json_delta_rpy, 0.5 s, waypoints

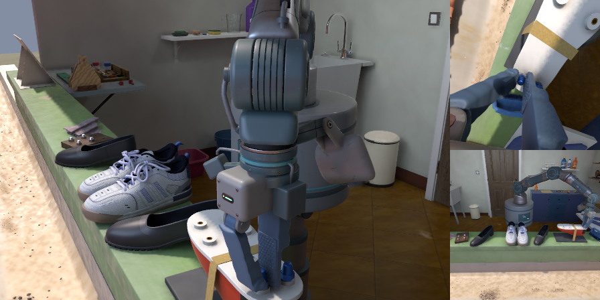R 660 344 143, -1 -1 -100, -98 21 1, 13. Base. Camera 1060 598 470, -74 -59 -33, -62 79 -1

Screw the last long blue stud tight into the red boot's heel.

{"arm": {"position": {"x": 6.2, "y": 5.4, "z": -0.6}, "rotation": {"roll": -0.4, "pitch": -0.7, "yaw": -67.1}, "grip": 0.11}, "base": {"forward": 0.3, "left": 0.0, "turn_left": 0.0}}
